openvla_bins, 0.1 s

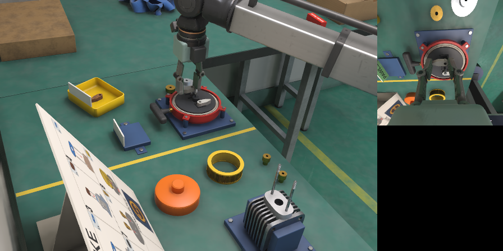R -1 -101 1044, -6 78 62, 89 -23 38, 36. Base. Camera 643, 6 -78 -62

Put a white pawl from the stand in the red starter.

128 130 129 128 128 128 68 128 128 128
